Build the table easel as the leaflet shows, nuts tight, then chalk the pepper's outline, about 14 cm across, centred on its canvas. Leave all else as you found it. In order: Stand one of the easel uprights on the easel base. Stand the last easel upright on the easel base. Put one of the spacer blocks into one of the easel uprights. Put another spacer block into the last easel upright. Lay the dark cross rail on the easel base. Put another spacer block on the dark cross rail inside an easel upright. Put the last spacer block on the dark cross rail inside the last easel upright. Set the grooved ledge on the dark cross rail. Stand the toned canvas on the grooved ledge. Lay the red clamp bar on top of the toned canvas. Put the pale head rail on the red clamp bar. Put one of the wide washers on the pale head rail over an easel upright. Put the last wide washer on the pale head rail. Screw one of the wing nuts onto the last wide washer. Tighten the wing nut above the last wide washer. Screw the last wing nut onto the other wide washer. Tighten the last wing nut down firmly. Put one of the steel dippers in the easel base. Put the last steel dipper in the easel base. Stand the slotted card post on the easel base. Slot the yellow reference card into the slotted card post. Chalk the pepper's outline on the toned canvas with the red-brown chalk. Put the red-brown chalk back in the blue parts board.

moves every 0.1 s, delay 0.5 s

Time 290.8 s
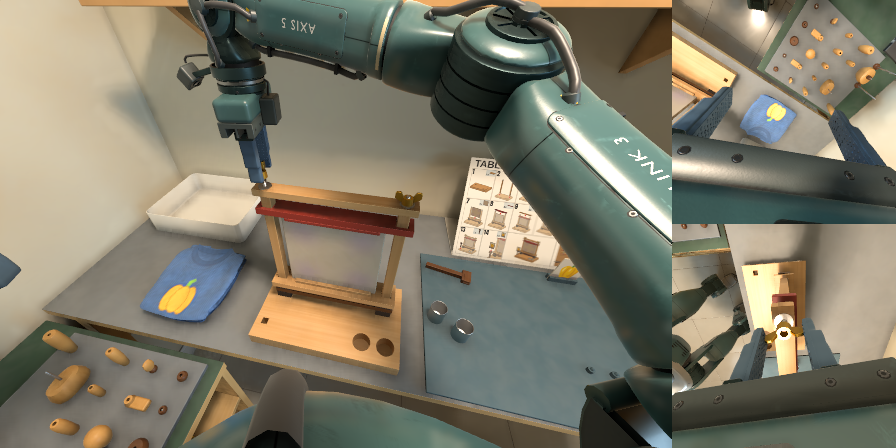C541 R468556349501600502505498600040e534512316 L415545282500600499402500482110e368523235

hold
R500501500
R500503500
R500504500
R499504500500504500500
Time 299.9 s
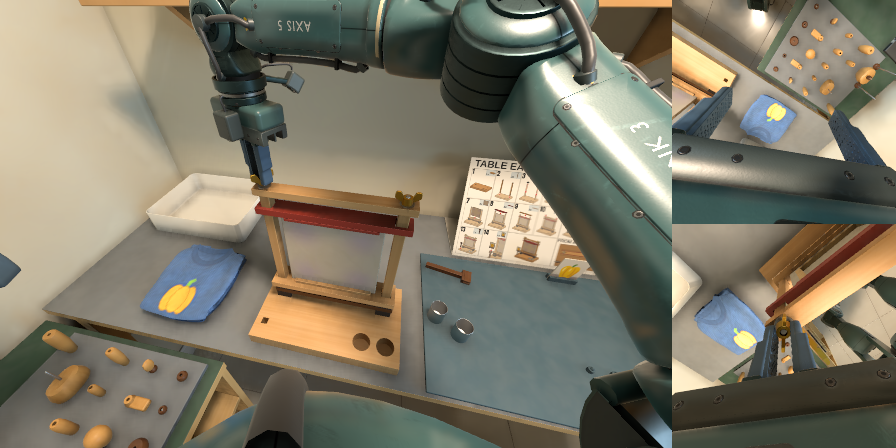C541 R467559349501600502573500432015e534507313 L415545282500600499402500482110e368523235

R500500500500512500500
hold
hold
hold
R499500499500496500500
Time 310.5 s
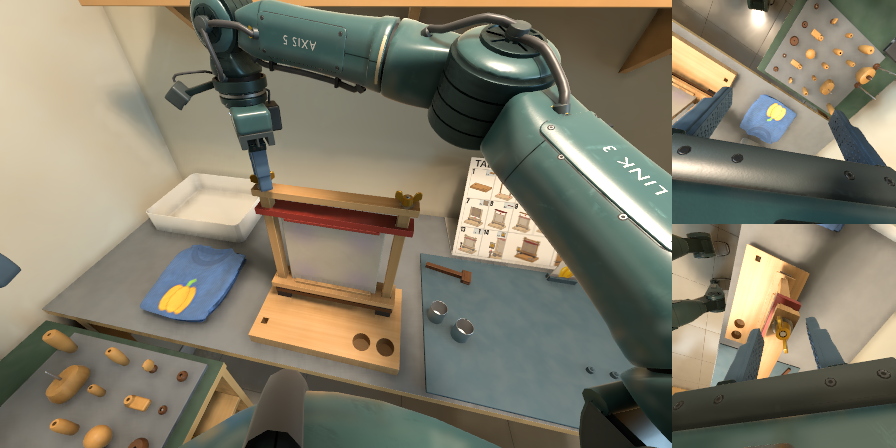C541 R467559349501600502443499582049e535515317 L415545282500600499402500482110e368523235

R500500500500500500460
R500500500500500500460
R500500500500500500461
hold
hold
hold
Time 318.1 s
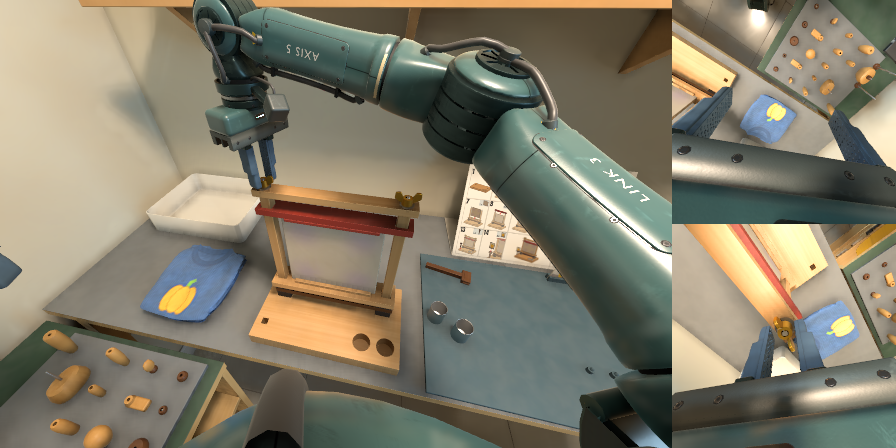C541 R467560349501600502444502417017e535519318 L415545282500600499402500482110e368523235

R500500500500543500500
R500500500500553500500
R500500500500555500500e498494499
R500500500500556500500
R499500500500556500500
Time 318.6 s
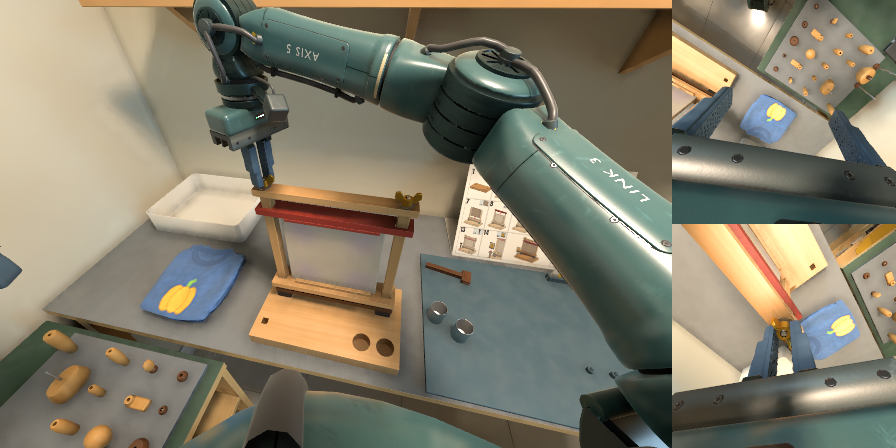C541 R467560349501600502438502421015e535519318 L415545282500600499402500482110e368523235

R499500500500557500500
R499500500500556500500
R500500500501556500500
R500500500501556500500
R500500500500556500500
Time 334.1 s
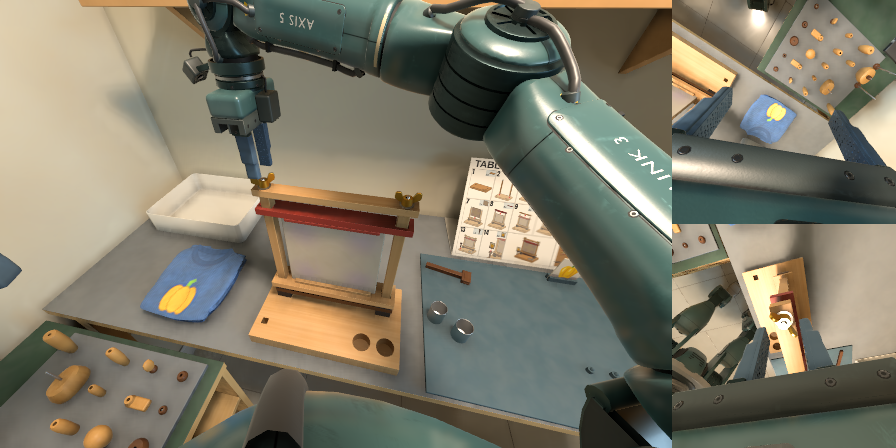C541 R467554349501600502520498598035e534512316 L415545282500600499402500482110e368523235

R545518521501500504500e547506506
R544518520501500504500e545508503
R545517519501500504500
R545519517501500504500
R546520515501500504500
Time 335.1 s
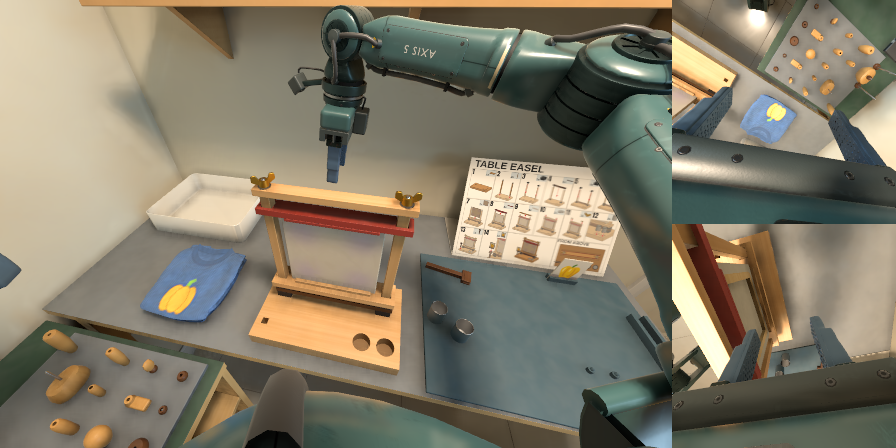C541 R502564364492600503520498598057e569517320 L415545282500600499402500482110e368523235

R538532485501500504500
R535533480501500505500
R532533477501500504500e536514472
R530533474501500504500e533513470
R529533472501500504500e531511467
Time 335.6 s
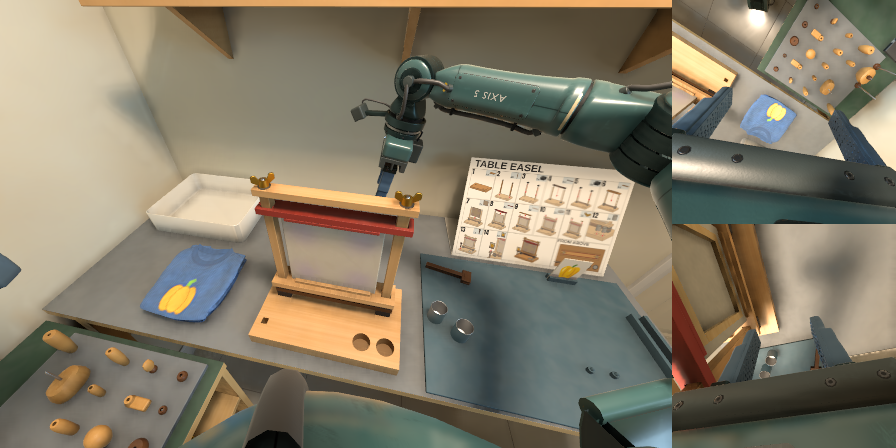C541 R525578366484599504520499598057e591527314 L415545282500600499402500482110e368523235

R528534470500500504500
R527532471500500505500
R527533471500500504500
R526533471501500503500
R523534475501500502500
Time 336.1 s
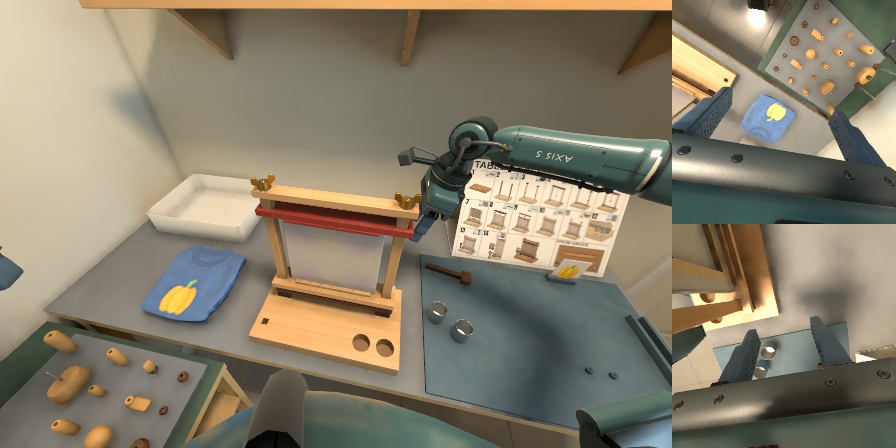C541 R544597355476597506520498598057e612536300 L415546282500600499402500482110e368523235

R518534480500500502500
R509528488
R502519496
R499509500
hold
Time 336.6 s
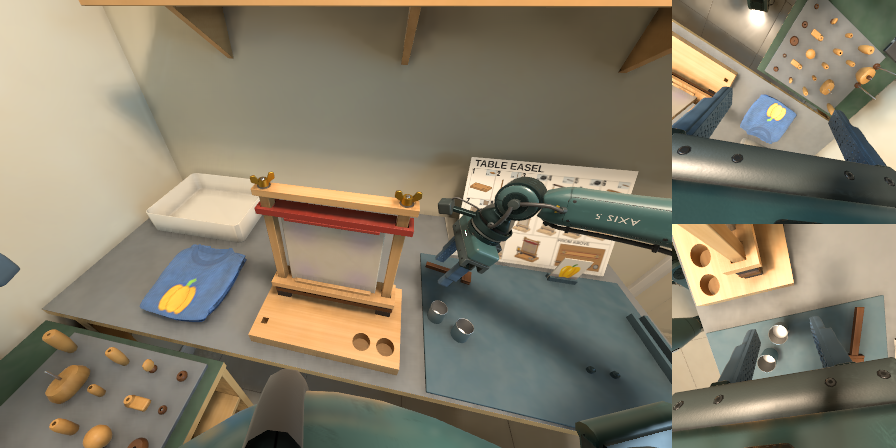C541 R558614339468594507520499598057e625541282 L415545282500600499402500482110e368523235

hold
R500500500
hold
R499504501
R498510501
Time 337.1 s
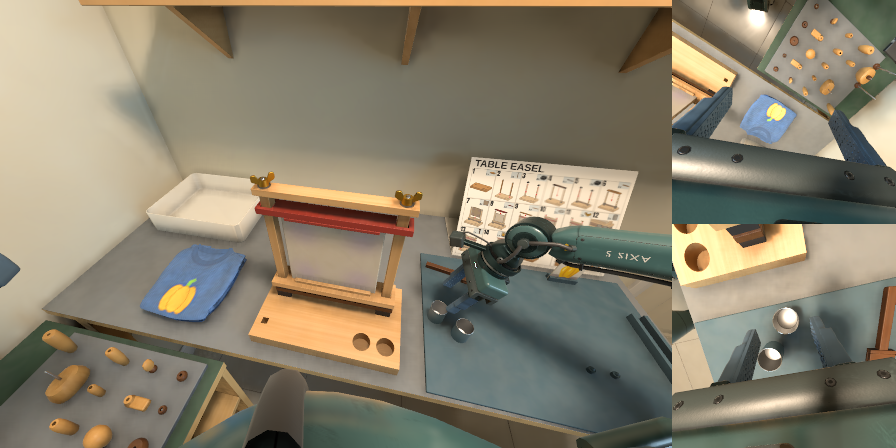C541 R563626333466594507520500598057e627543278 L415545282500600499402500482110e368523235

R497517501
R496524501
R496524501
R497520500
R497514500
R498511501
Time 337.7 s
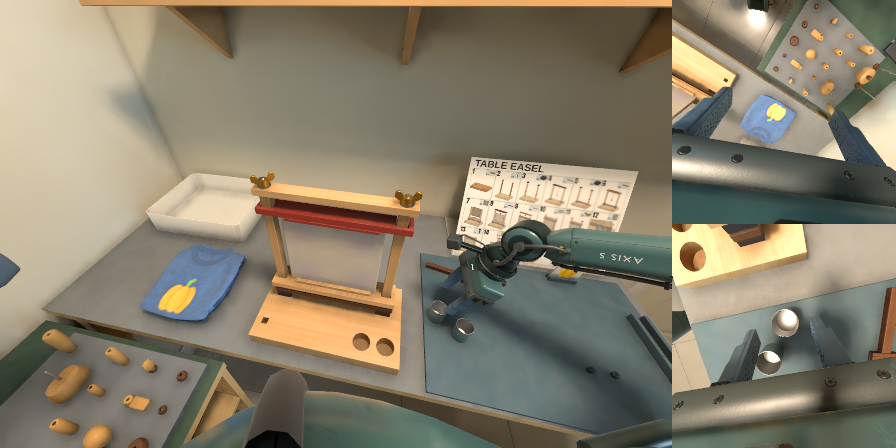C541 R562630334466594507520500598057e626545280 L415545282500600499402500482110e368523235

R499507500
R500503500
hold
R500500500500500500495
hold
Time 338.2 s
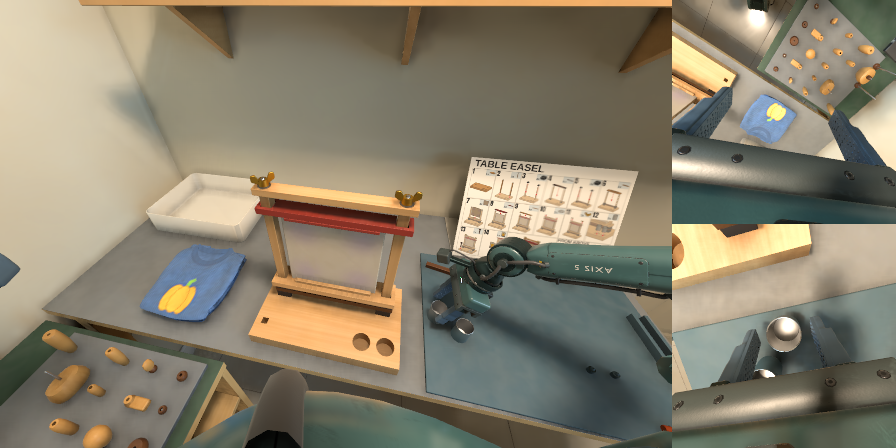C541 R560639334466594507520500598057e624547284 L415545282500600499402500482110e368523235

R500500500500500500495
hold
R500500500500500500495
hold
R500500500500500500495
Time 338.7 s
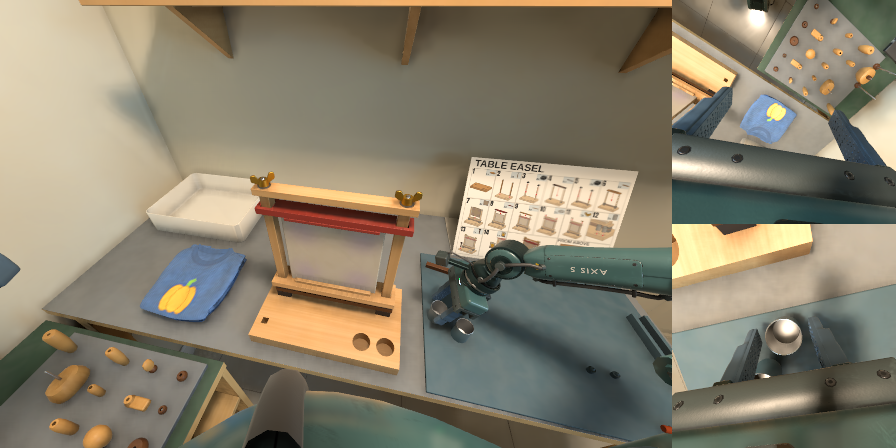C541 R560641334466594507520500598052e623548285 L415545282500600499402500482110e368523235

hold
R500500500500500500495
hold
hold
R500500500500500500495
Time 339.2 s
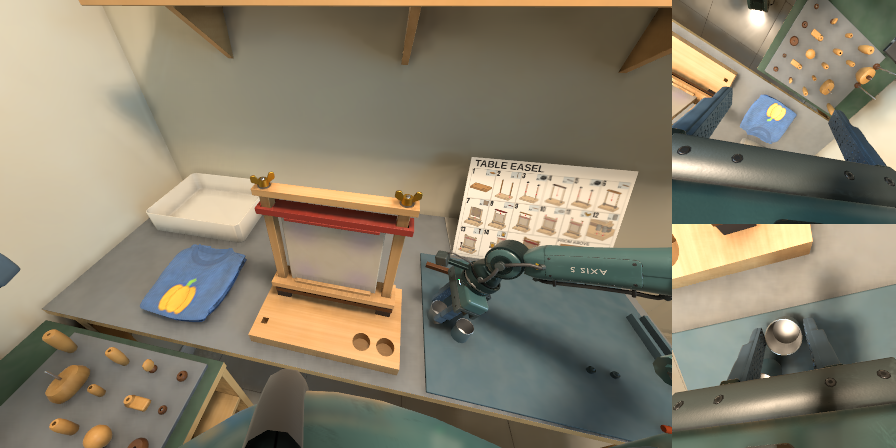C541 R560641334466594507520500598039e623548285 L415545282500600499402500482110e368523235

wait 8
R500493500e501495499
R499486498e503492496
R493482488500502500500
R486483475500503500500
R481488464500505500500
R477494457500508500500
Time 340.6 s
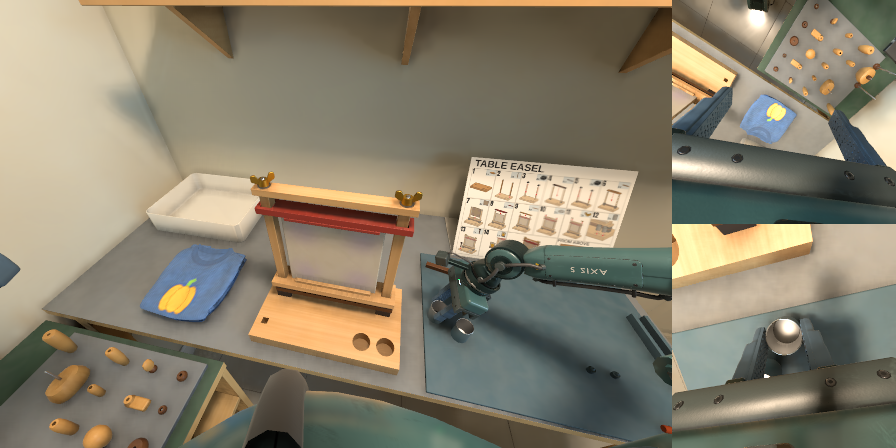C541 R560640334466594507520500598037e623548284 L415545282500600499402500482110e368523235

R473497456500509500500
R470497458499509500500
R463496467499509500500
R457494479500509500500
R454493497500509500500e473515543
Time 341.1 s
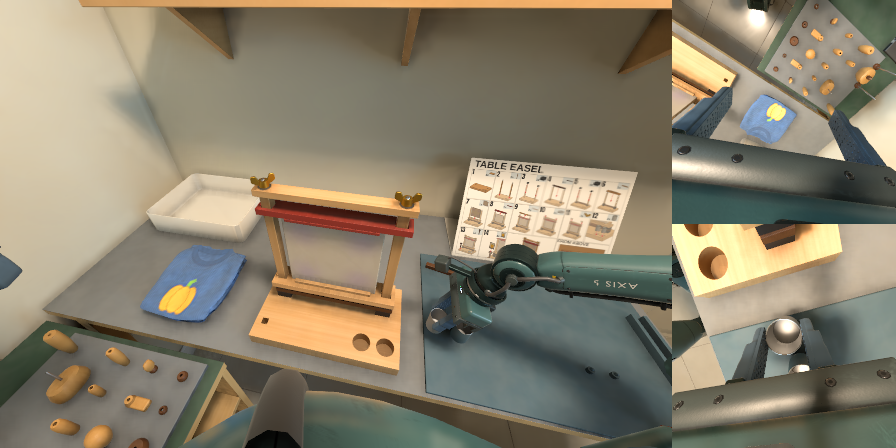C541 R554633322466594510526499597037e626545279 L415545282500600499402500482110e368523235

R453492513500509501500e465513547
R455493522500509501500
R459495524500508500500
R469501519500505500500
R479507513
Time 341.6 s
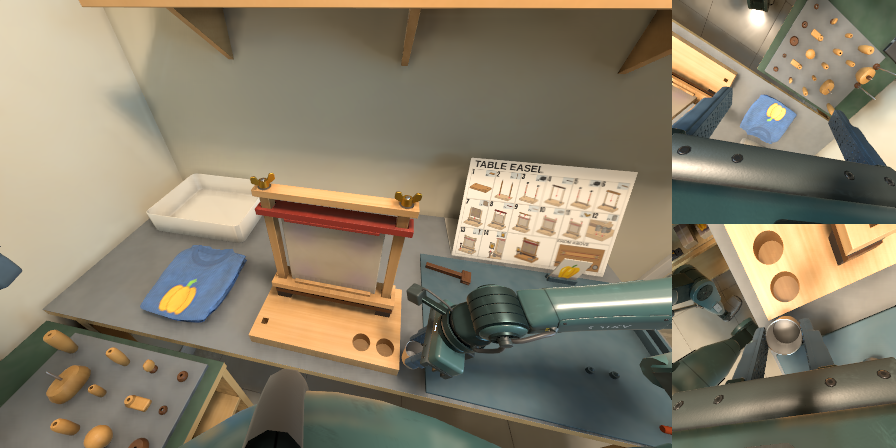C541 R534630304468594514541500591037e623550284 L415545282500600499402500482110e368523235

R490511506
R497512502
R501508500
R501503500
hold
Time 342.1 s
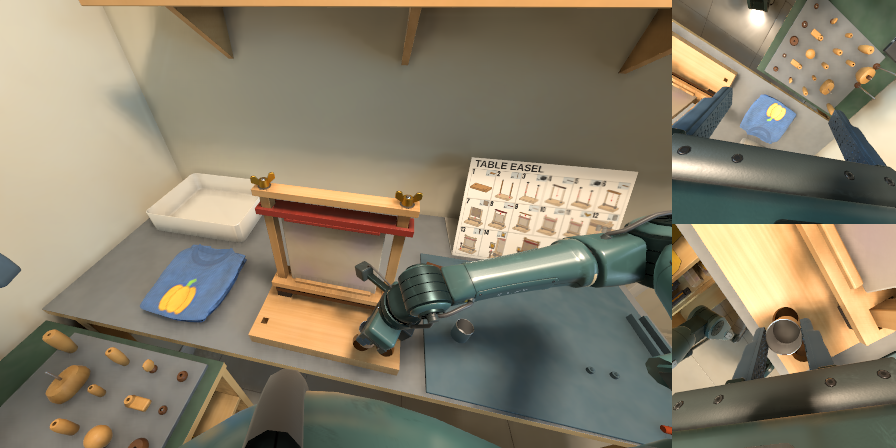C541 R513629315470594518552500585037e602557306 L415545282500600499402500482110e368523235

hold
R500501500
R500503499
R500505499
R500505500
R500504500
R500504500
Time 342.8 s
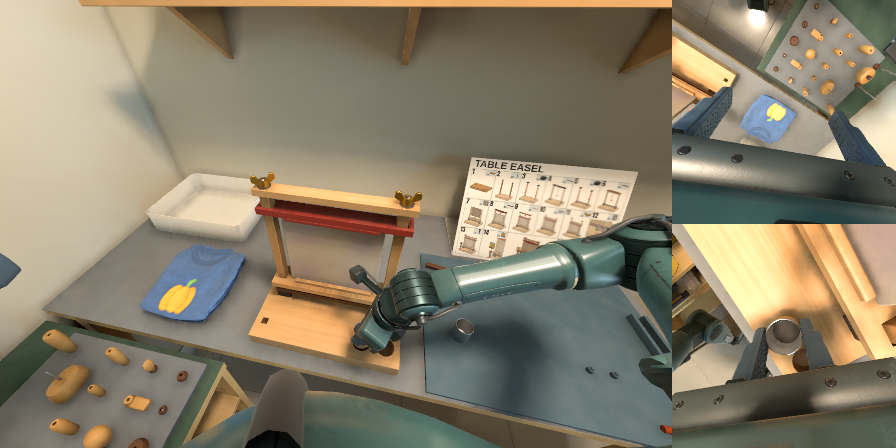C541 R512633315470594518552500585037e601559306 L415545282500600499402500482110e368523235

hold
hold
hold
R500504500
R501508500
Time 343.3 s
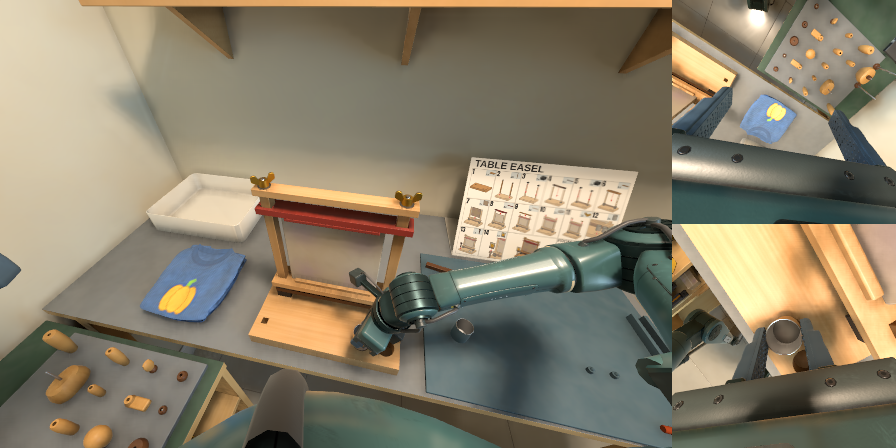C541 R512635315470594518552500585037e601561306 L415545282500600499402500482110e368523235

R501511500
R500511500e497503501
R500509500
R500506500
hold
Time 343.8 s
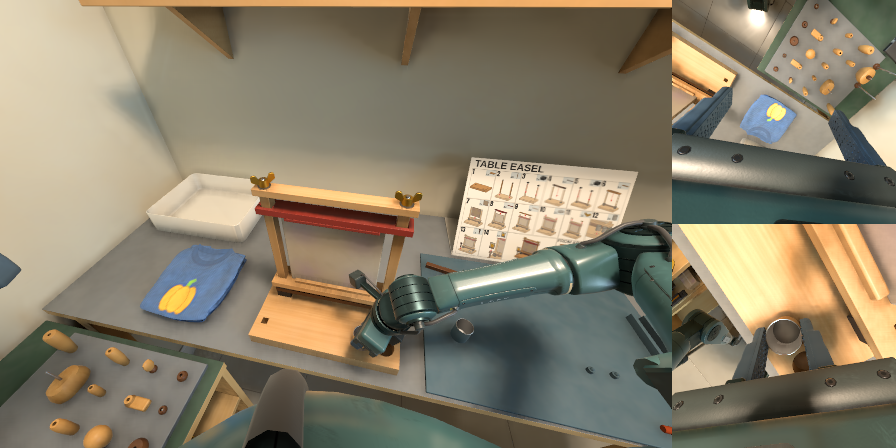C541 R512637315470594518552500585037e601561306 L415545282500600499402500482110e368523235

hold
R500501500500500500510
hold
hold
hold
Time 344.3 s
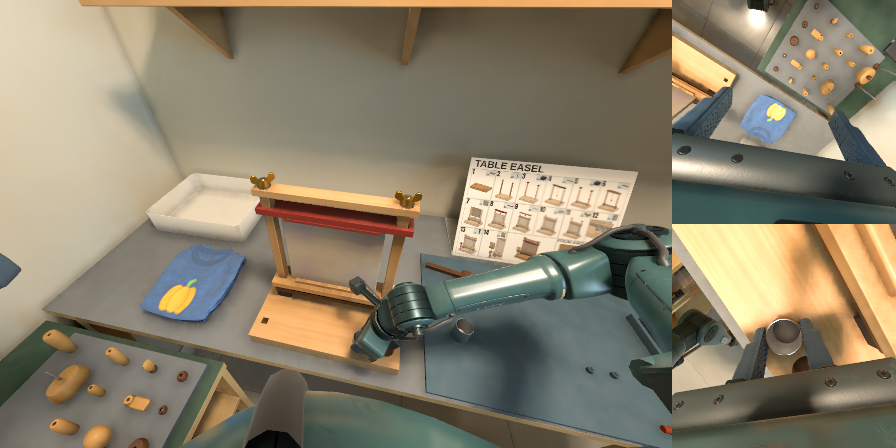C541 R512641315470594518552500585037e600563306 L415545282500600499402500482110e368523235

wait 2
R500499500
R501495499
R503490498
R504487498
R504487498
R502492498
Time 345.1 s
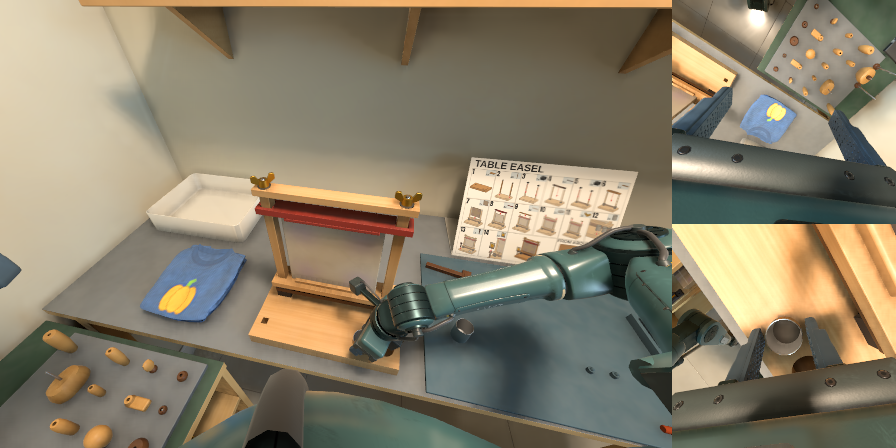C541 R512641315470594518552500585047e600563306 L415545282500600499402500482110e368523235

hold
hold
hold
R506493499500500500511
R515486497500500498500
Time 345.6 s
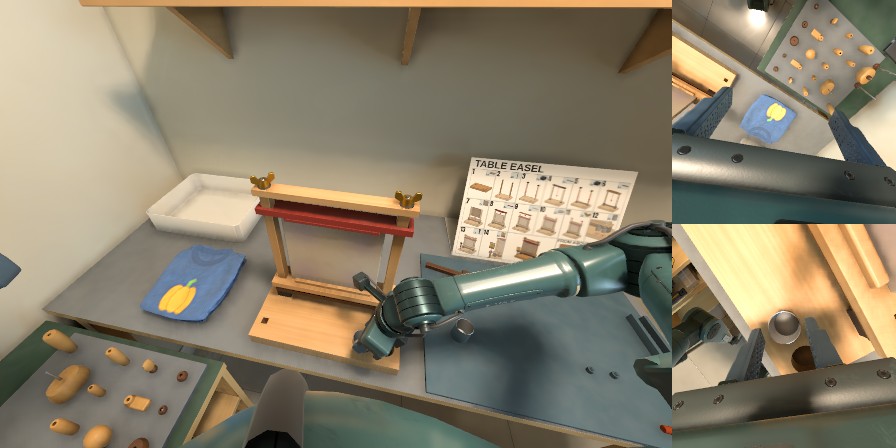C541 R514636314470594518552500585047e602560305 L415545282500600499402500482110e368523235

R530484495498497493500
R543487494497494488500e519476488
R549488494496493485500
R550489494495493484500
R550489493494492483500
R550489494493492483500
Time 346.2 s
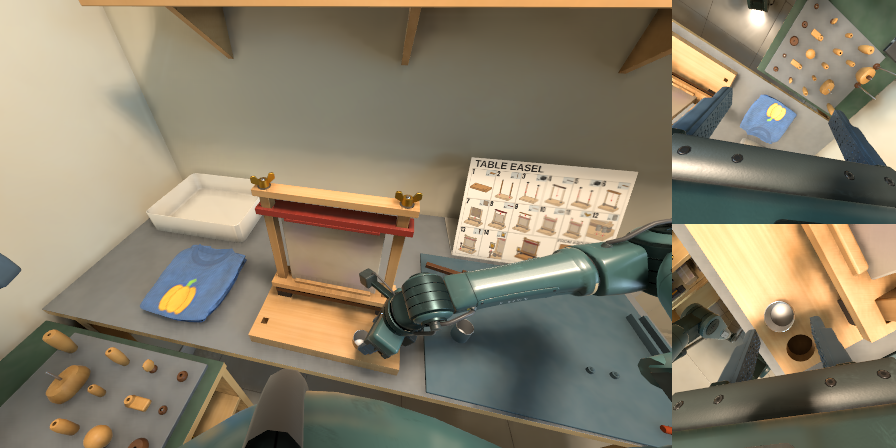C541 R521631313474595517551499586058e607556302 L415545282500600499402500482110e368523235

R550489495492492483500
R551488498492492483500
R549488505492492484500e508489489
R544491514492492485500
R532499527493494487500
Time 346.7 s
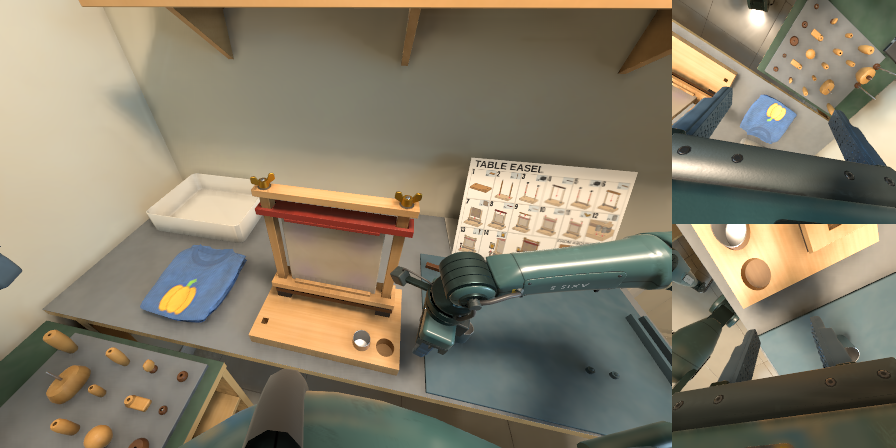C541 R545626310498600508538493592058e616548295 L415545282500600499402500482110e368523235

R520507534494496490500
R508513524497497494500
R502514509
R500510501
hold
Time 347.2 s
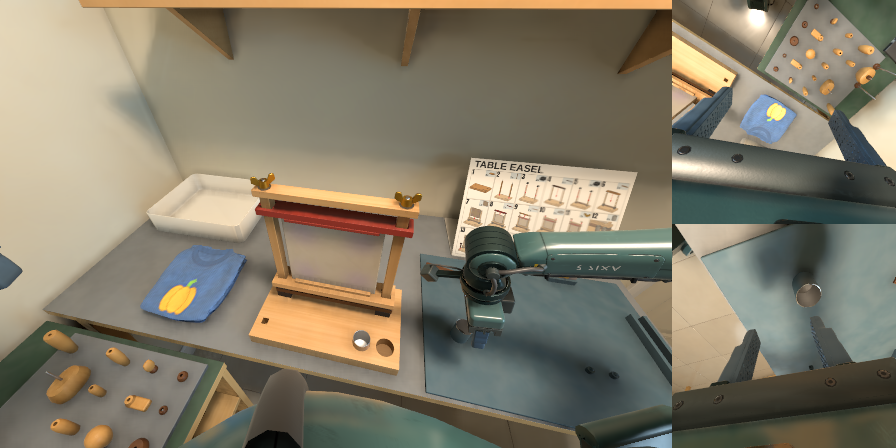C541 R570621314526596496523497597058e621542288 L415545282500600499402500482110e368523235

hold
hold
R500506500
R500514500
R501522499
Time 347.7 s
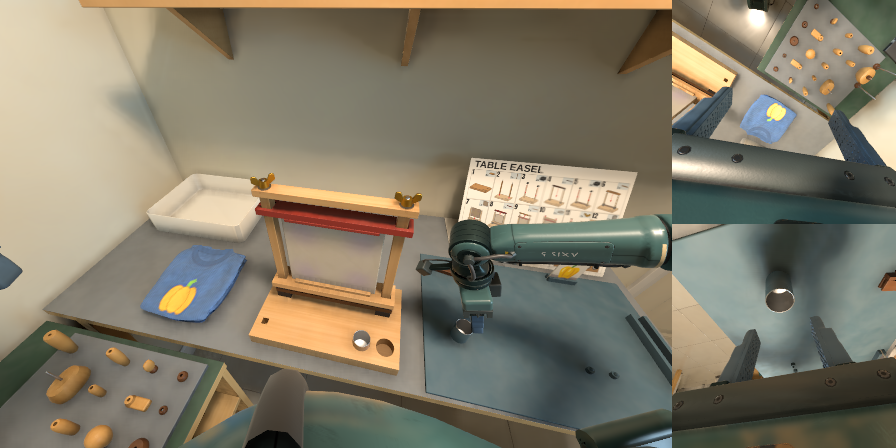C541 R573627322534594494520500598058e617544295 L415545282500600499402500482110e368523235

R501526499
R500522500
R499517500e496503505
R500513500
R500509501
